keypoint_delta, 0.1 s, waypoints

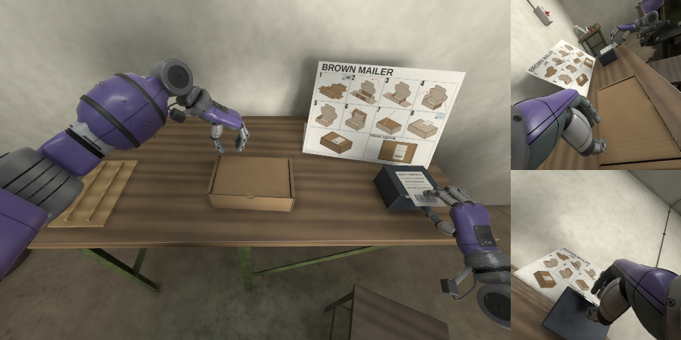R 438 426 276, 0 50 87, 0 -87 50, 25, tips 15 27 124, 21 67 125, 4 67 126, -13 67 122. L -70 374 420, -1 100 -1, -97 -2 -26, 31, tips 15 -23 124, 21 -70 126, 4 -70 125, -13 -71 122. Base. Head 0 48. Camera 1306, 0 74 67, 100 0 0

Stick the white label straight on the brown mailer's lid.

R500500500499493504499507496t500504500i500495500m500494499r500495500 L499500499505499501496499499i500500499m500500500r500500500 B500500500 E500499
